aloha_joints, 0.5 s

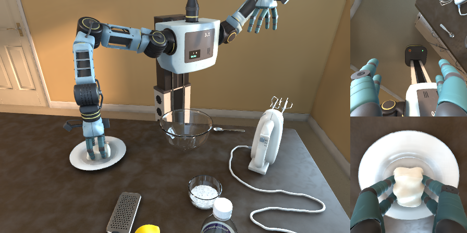R joints 44 114 -75 95 -73 61 2, 258 -622 24, 0 -1 -100, -92 39 0, 41, tips 19 -28 132, 19 29 132, -19 28 132, -19 -29 132. L joints 155 39 -114 102 -38 101 -32, 348 146 378, 0 0 -100, 0 -100 0, 112, tips 19 66 131, 19 -66 131, -19 -66 131, -19 66 131. Torso joints 726. Camera 960 -817 541, -69 54 -49, 62 79 0
[2.710, 0.672, -1.984, 1.784, -0.671, 1.765, -0.558, 1.00, 0.019, 0.066, 0.131, 0.019, -0.066, 0.131, -0.019, -0.066, 0.131, -0.019, 0.066, 0.131, 0.766, 1.995, -1.309, 1.657, -1.282, 1.067, 0.038, 0.37, 0.019, -0.028, 0.132, 0.019, 0.029, 0.132, -0.019, 0.028, 0.132, -0.019, -0.029, 0.132, 0.726]

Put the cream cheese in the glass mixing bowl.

[2.709, 0.669, -1.983, 1.783, -0.670, 1.764, -0.557, 1.00, 0.019, 0.066, 0.131, 0.019, -0.066, 0.131, -0.019, -0.066, 0.131, -0.019, 0.066, 0.131, 0.762, 1.985, -1.318, 1.648, -1.282, 1.056, 0.034, 0.11, 0.019, -0.015, 0.129, 0.019, 0.014, 0.127, -0.019, 0.013, 0.127, -0.019, -0.014, 0.127, 0.726]
